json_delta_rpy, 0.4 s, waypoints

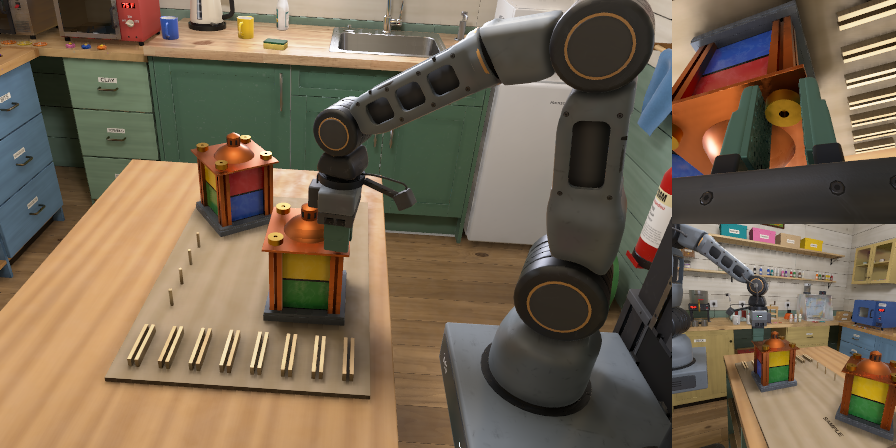R 364 -142 177, 0 0 -100, 14 99 0, 24. Base. Camera 363 598 649, 1 -86 -52, -100 -4 5

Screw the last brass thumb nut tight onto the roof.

{"arm": {"position": {"x": 0.0, "y": 0.1, "z": 1.9}, "rotation": {"roll": 0.0, "pitch": 0.0, "yaw": -0.9}, "grip": 0.41}}
